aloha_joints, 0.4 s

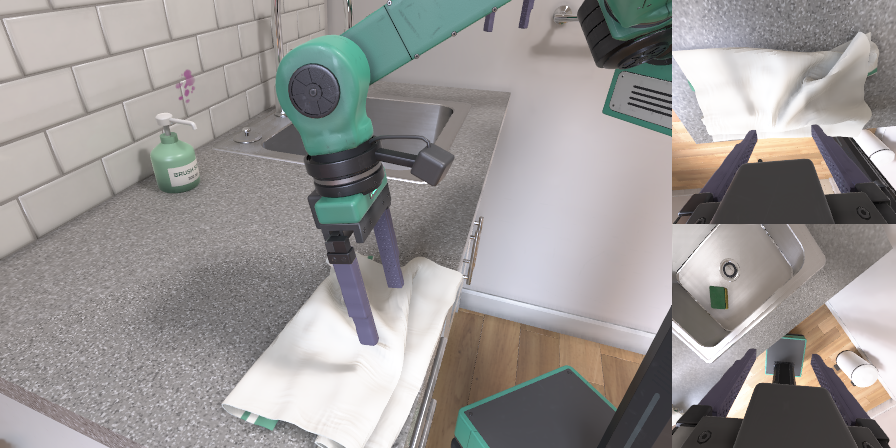R joints 119 6 -90 78 117 -98 74, 447 52 1150, 0 0 -100, 0 -100 0, 80. L joints 48 144 -95 99 121 -72 -11, -37 581 973, -18 -18 -97, 71 -71 0, 79. Torso joints 785. Camera -337 748 1284, 79 -31 -53, -37 -93 -2
[0.831, 2.512, -1.650, 1.723, 2.109, -1.262, -0.185, 0.99, 2.068, 0.103, -1.576, 1.366, 2.050, -1.712, 1.295, 1.00, 0.785]

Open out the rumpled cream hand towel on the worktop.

[0.902, 2.451, -1.598, 1.644, 2.093, -1.133, -0.159, 0.99, 2.069, 0.107, -1.576, 1.371, 2.050, -1.711, 1.296, 1.00, 0.785]
